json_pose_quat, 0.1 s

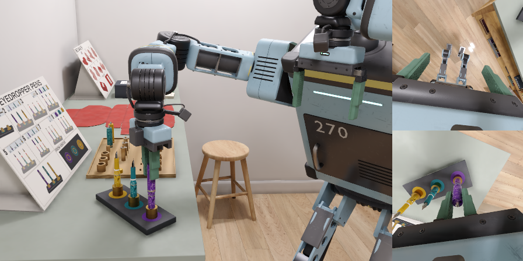R 556 -268 137, -1 1 -100, 16 99 0, 19. L 363 42 326, 0 0 -100, 0 -100 0, 110. Base. Camera 1083 393 526, -68 -66 -32, -71 71 2
{"right": {"position": [0.556, -0.268, 0.137], "rotation": [0.006, -0.081, -0.997, -0.002], "gripper": 0.019}, "left": {"position": [0.363, 0.042, 0.326], "rotation": [0.000, 1.000, 0.000, 0.000], "gripper": 0.110}, "base": [0.000, 0.000, 0.000]}

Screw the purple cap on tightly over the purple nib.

{"right": {"position": [0.555, -0.267, 0.137], "rotation": [0.008, -0.307, -0.952, 0.000], "gripper": 0.017}, "left": {"position": [0.363, 0.041, 0.326]}}
